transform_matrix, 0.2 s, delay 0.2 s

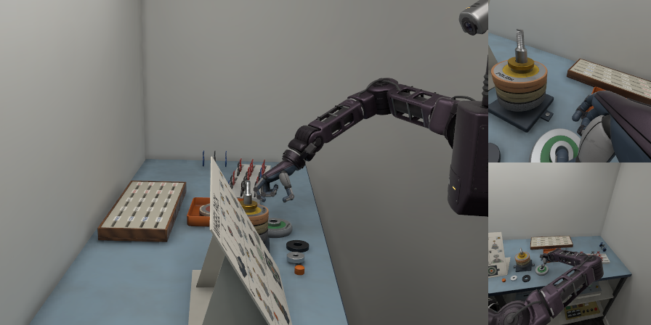R 527 -166 979, -8 46 -88, 99 16 -1, 27, tips 13 12 91, 13 67 91, 5 37 62, -8 34 55, -18 33 50. Base. Camera 385 1322 1492, 14 -95 -26, -99 -15 2
matrix: -0.140 0.987 -0.081 0.527 0.872 0.162 0.461 -0.166 0.468 -0.006 -0.884 0.979; gripper: 0.027; thumb: 0.013 0.012 0.091; index: 0.013 0.067 0.091; middle: 0.005 0.037 0.062; ring: -0.008 0.034 0.055; little: -0.018 0.033 0.050
base: 0.000 0.000 0.000

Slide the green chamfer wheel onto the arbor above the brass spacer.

matrix: -0.140 0.987 -0.079 0.527 0.873 0.160 0.460 -0.166 0.467 -0.004 -0.884 0.950; gripper: 0.029; thumb: 0.013 0.011 0.091; middle: 0.005 0.037 0.063; ring: -0.008 0.034 0.056
